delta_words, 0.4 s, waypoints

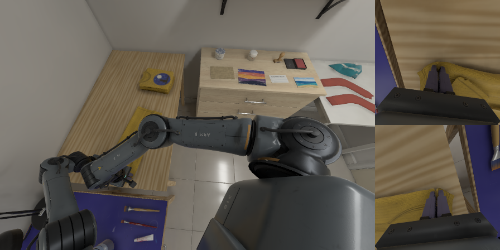R -326 756 39, -1 100 1, -28 0 -96, 8. L -466 756 87, 0 100 0, 28 0 96, 8. Base. Head -56 65. Camera 772, 0 90 43, 100 0 0

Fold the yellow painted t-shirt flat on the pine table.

R right 3 up 3 near 2 tipaway 0 open 1 L right 2 up 3 near 4 tipaway 0 open 1 B500500500
